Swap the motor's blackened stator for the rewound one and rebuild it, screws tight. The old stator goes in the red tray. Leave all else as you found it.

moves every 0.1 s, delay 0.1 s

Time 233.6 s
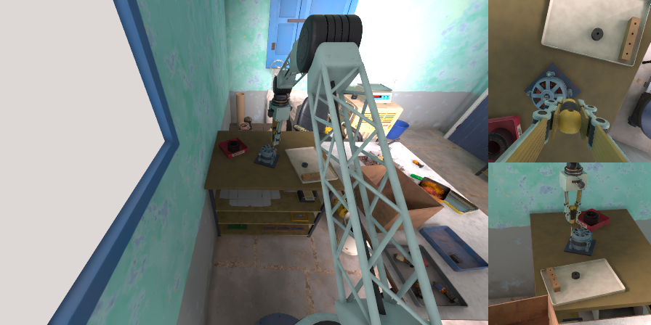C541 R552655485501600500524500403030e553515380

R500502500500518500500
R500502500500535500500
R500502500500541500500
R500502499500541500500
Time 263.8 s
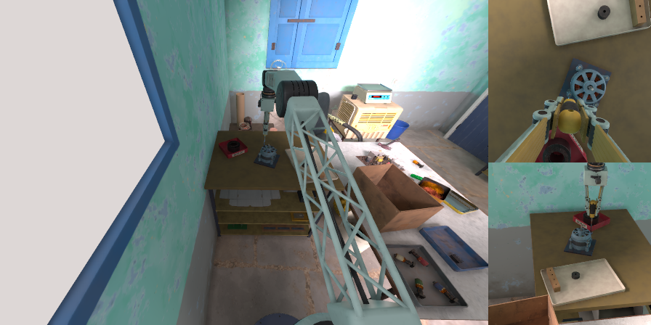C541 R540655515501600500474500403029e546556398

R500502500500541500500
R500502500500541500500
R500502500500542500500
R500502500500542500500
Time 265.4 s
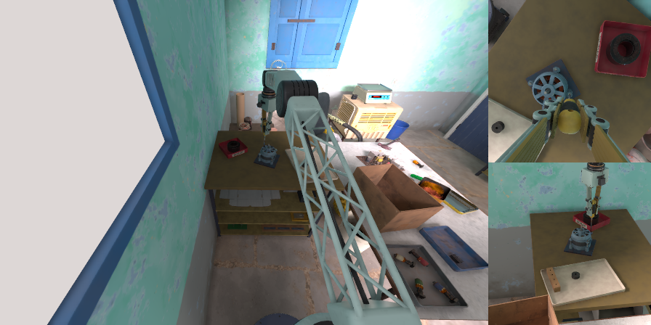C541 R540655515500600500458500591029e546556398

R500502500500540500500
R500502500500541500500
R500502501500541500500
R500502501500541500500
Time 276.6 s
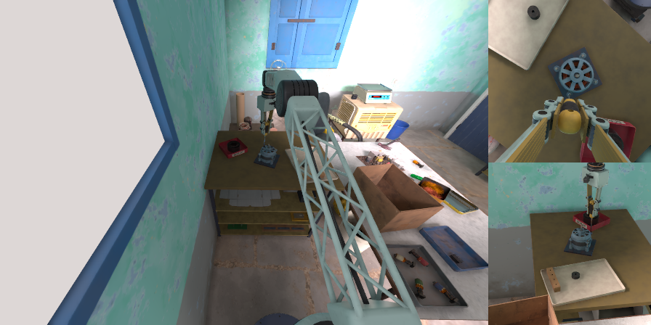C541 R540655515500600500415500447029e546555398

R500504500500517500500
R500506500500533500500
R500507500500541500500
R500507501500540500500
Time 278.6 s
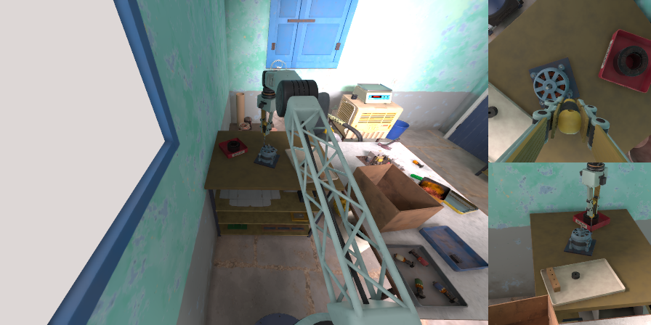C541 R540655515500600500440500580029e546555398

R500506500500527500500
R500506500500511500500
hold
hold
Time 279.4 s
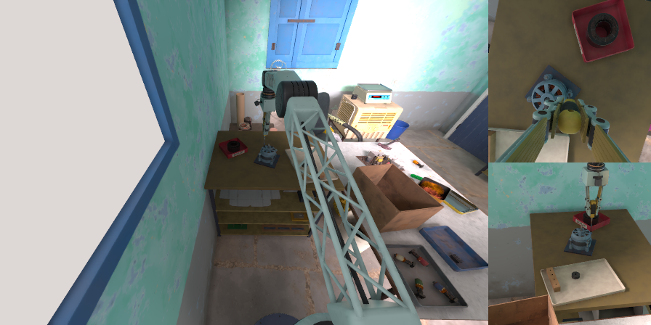C541 R540655515500600500498500600029e546556398

R500506500500545500500
R500506500500545500500
R501506500500533500500
R501506500500517500500
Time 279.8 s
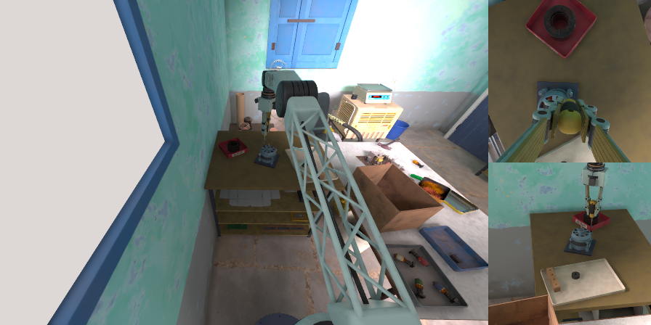C541 R540655516500600500555499583029e546556398

hold
hold
R500503500499499500500
R500499500499494500500
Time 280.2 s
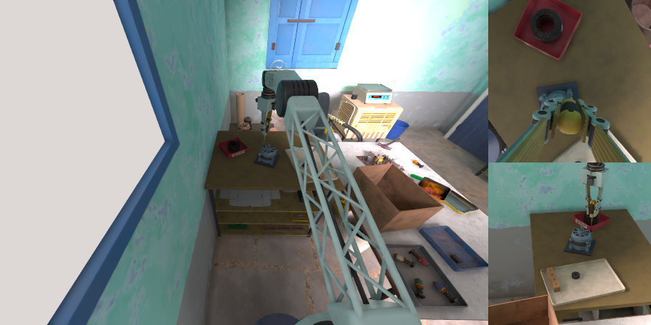C541 R540655516500600501565499576029e546555398

R500495500500494500500
R500490500500494500500
R500487500500482500500
R500489500500467500500
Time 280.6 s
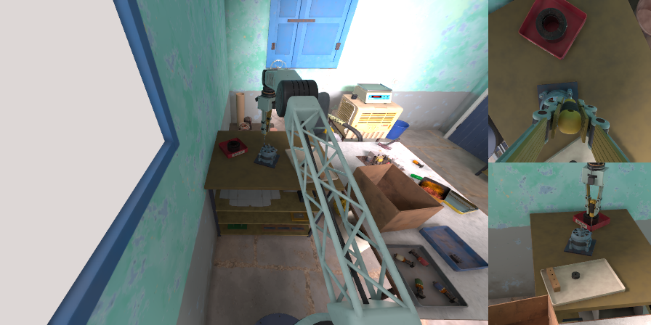C541 R540653516500600500558500581029e546556398

R499490499500459500500
R497494499500458500500
R496499498499459500500
R495500498499459500500
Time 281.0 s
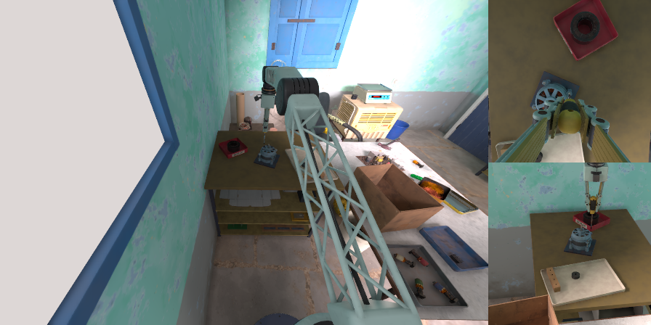C541 R539649515500600501506499600029e546554397

R494499497500459500500
R493499497500459500500
R492499495500458500500
R491501495500458500500
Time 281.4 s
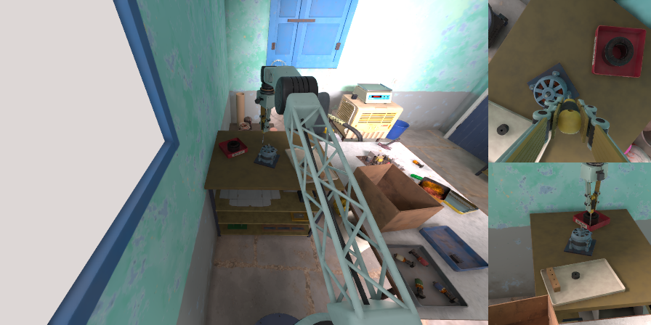C541 R537649514500600500448500585029e545552397

R491499493500459500500
R491500492500459500500
R491500491499458500500
R492499490500458500500
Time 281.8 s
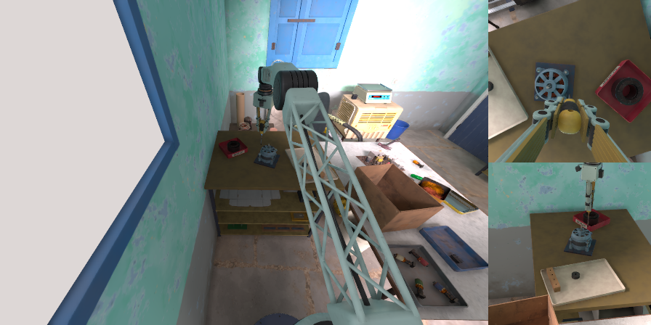C541 R533649511500600500408500538029e542547395

R494500489500459500500
R495499488500459500500
R495498488499458500500
R496499487499458500500
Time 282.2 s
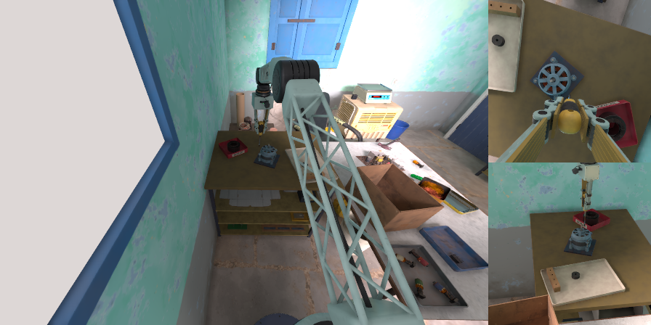C541 R530649507500600500403500477029e541539392

R498499487500459500500
R500500487500459500500
R500499488499458500500
R501499489499459500500
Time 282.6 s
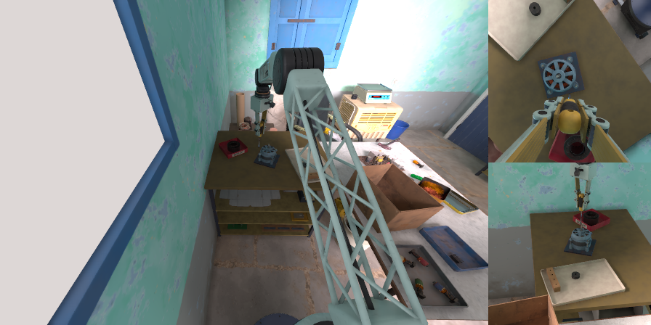C541 R529649501500600501435501424029e540531388

R502500490499460500500
R503499491500460500500
R503500492500460500500
R502500493499460500500
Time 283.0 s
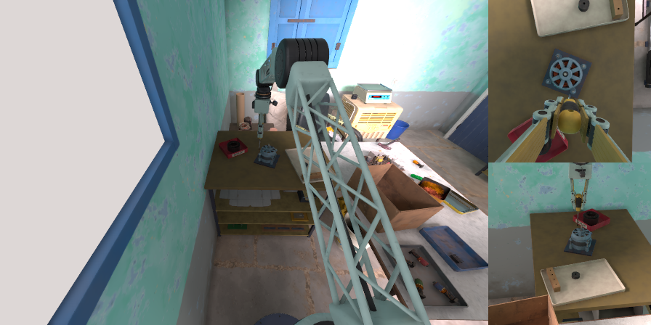C541 R530649497500600500490500400029e541526385

R502500495499460500500
R502501496499460500500
R502502497500460500500
R501504499500461500500
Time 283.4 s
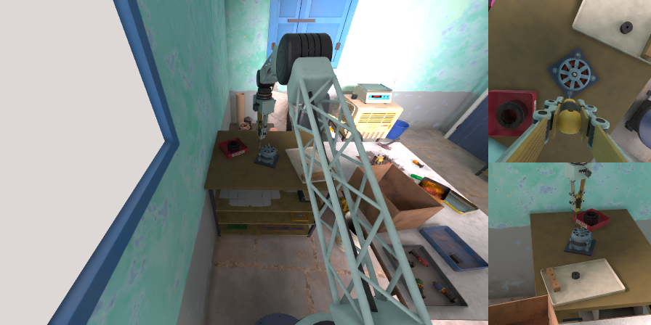C541 R531649495500600500548500412029e541524384

R500505499500469500500
R500506500500478500500
R500504500500489500500
R500501500501496500500
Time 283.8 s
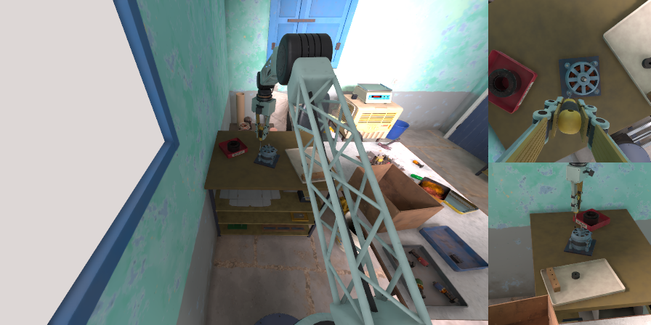C541 R531652494500600500583500444029e541525385

R500499500
hold
R500500500
R500504500499500500500
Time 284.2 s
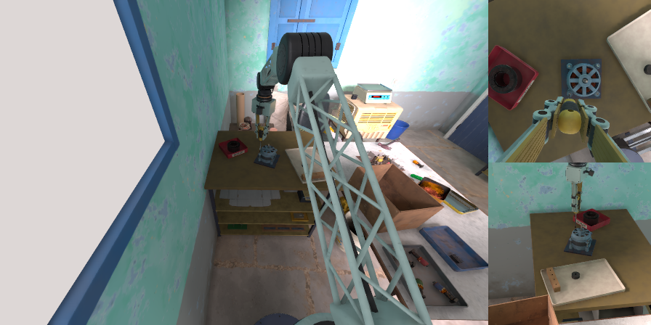C541 R531652494500600501585500447029e541524384

R500506500
R500507500
R500505500500501500500
R500503500500509500500
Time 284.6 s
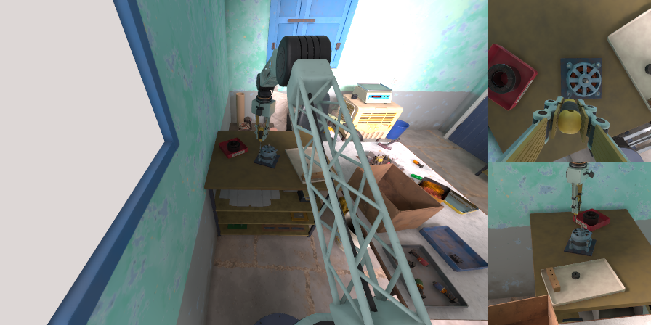C541 R531654494500600500585500447029e541526385

R500503500500517500500
R501502500500513500500
R500502500500505500500
R500502500500501500500
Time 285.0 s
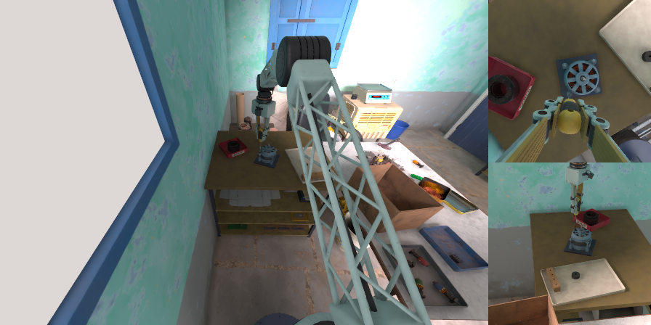C541 R531654494500600500575500434029e541526385

hold
hold
R500502500500517500500
R501502500500534500500
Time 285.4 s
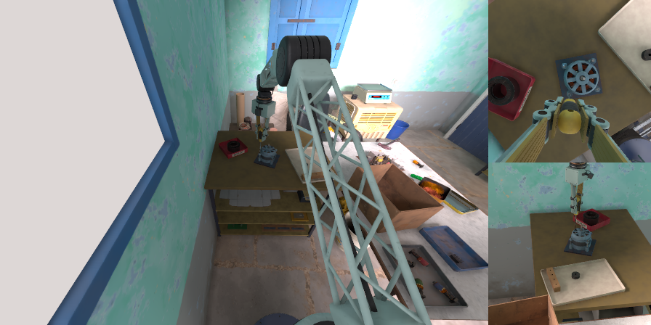C541 R531654494500600500574500433029e541526385

R501502499500541500500
R501502500500542500500
R500502500500541500500
R500502500500541500500
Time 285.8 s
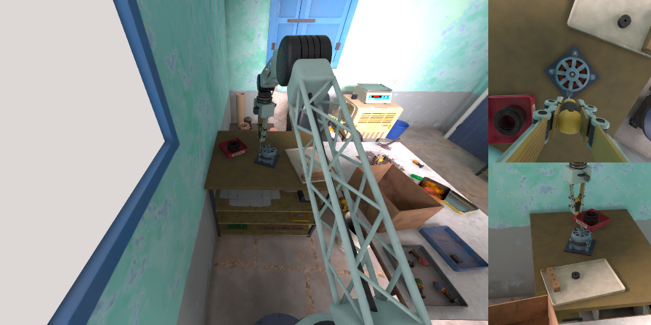C541 R531654494500600500528500404029e541525385

R500502499500542500500
R500502499500542500500
R500502500500541500500
R500502500499541500500
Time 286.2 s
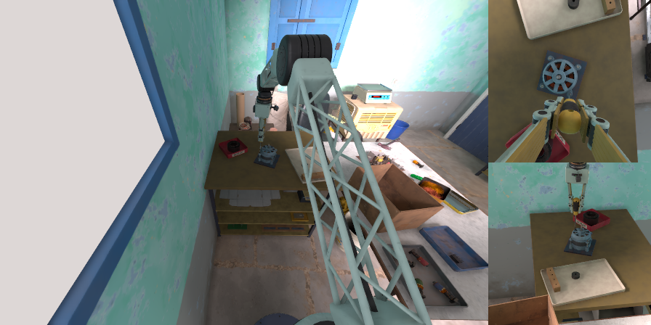C541 R531654494500600500467500406029e541525385

R500502500500542500500
R500502500500542500500
R500502499500541500500
R500502500500541500500
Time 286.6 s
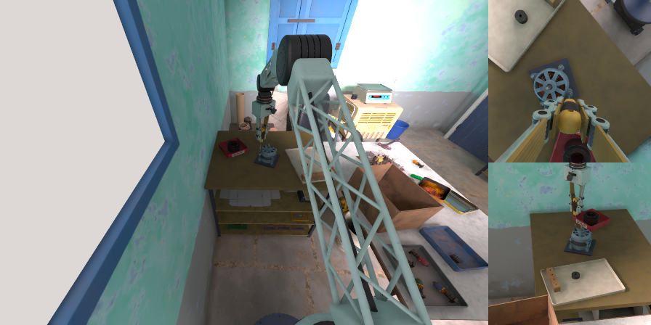C541 R531654494500600500419500442029e541525385

R500502500500541500500
R499502500499542500500
R499502501499542500500
R500502500500541500500
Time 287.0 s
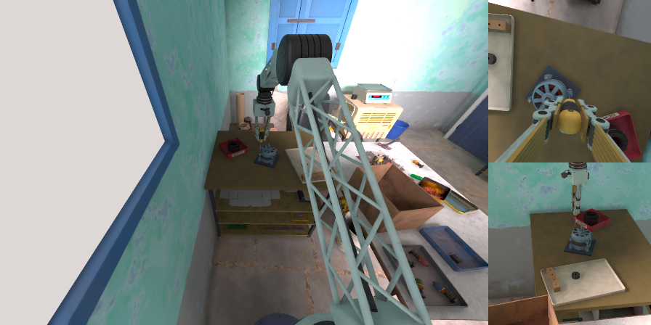C541 R531654494500600500400500499029e541525385

R500502500501541500500
R500502500500541500500
R500502501500541500500
R500502500500542500500
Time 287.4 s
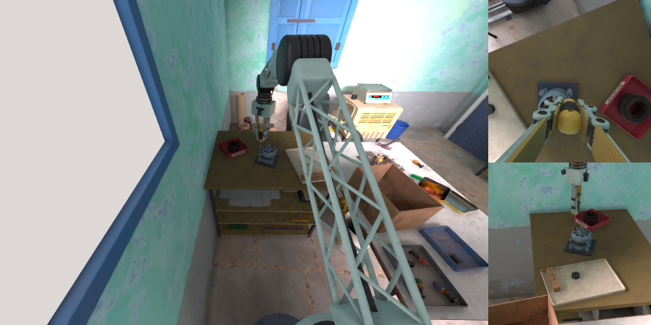C541 R531654494500600500418500557029e541525385

R500502500500542500500
R500502500500541500500
R500502501500541500500
R500502500500542500500
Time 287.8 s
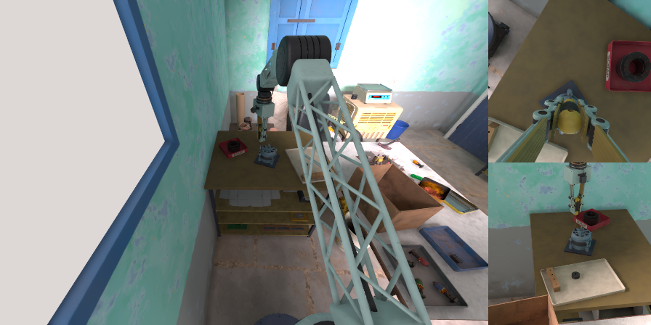C541 R531654494500600500465500594029e541525385

R500502500500542500500
R500502500500541500500
R500502500500541500500
R500502500500542500500
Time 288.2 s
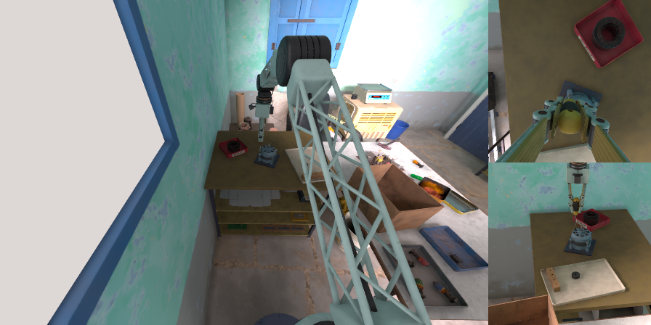C541 R531654494500600500526500597029e541525385

R500502500500542500500
R500502500500541500500
R500502501500541500500
R500502501500537500500
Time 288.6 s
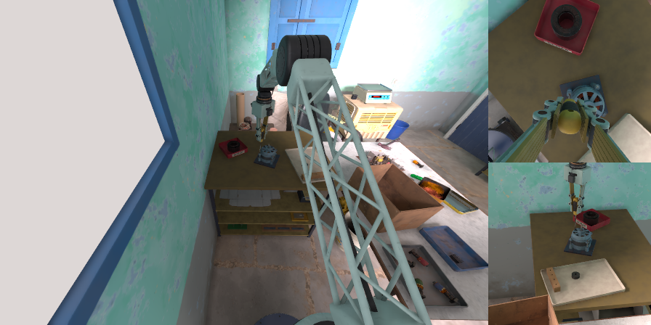C541 R531654494500600500577500564029e541525385

R500502500500526500500
R500501500500513500500
R500498500500501500500
R500496500500490500500
